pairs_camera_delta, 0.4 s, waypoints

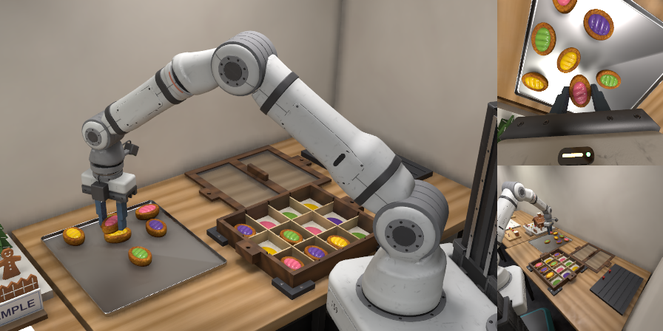R -303 125 1461, -1 89 46, 93 18 -33, 39. Base. Camera 869, 1 -89 -46

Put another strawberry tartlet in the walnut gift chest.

position x=+139 y=-27 z=+34 rotation rx=+0.6 ry=-20.0 rz=-10.5 grip=-1 | base forward=+0 left=+0 turn_left=+0.0
